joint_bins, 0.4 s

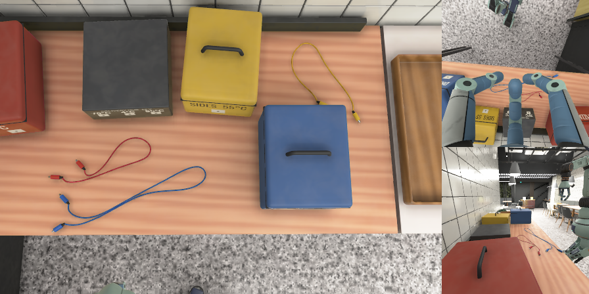R joints -46 -7 112 -6 70 -43, 247 241 345, 0 0 -100, 0 100 0, 35, tips 0 -32 147, 20 12 147, 18 -10 115. Torso joints 280. Base. Camera 480 139 1192, 17 6 -98, 41 -91 2

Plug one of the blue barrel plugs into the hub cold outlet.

129 128 128 128 128 127 59 128 132 126 128 128 128 129 128 121 128 101 144 128
